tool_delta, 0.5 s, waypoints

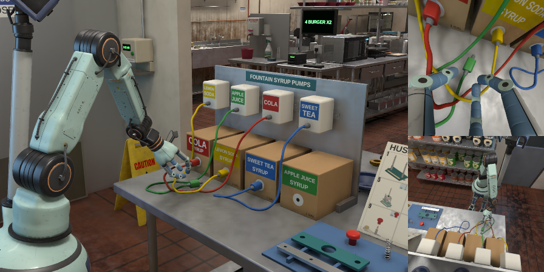R -80 579 1509, 59 77 25, 39 -1 -92, 30, tips 0 -45 146, 10 6 146, -10 6 147. Camera 655, 0 28 96, 100 1 0

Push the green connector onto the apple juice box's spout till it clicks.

R496498559501500499501t500499500i500500500m500500499
